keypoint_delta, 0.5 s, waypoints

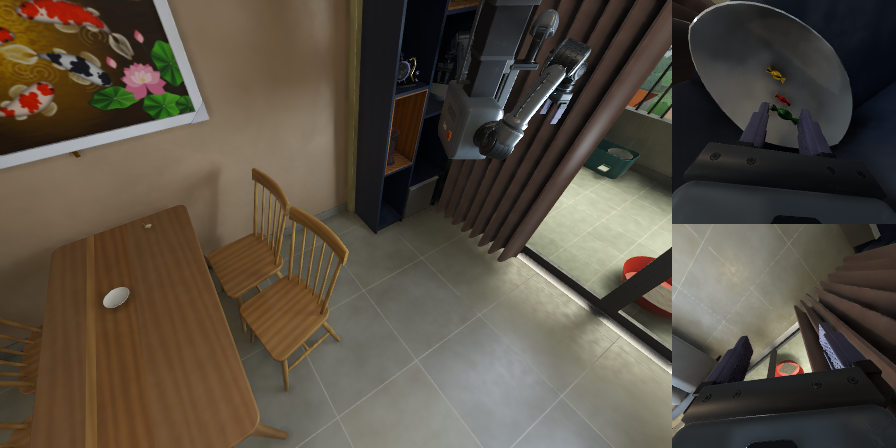R 1012 646 1307, 0 100 0, 4 0 100, 94. L 752 780 2149, -1 100 1, -89 -1 46, 41. Base. Camera 1950, -1 73 69, 100 2 0

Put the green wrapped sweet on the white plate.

R500500500 L500500500504500498496500502 B499485500
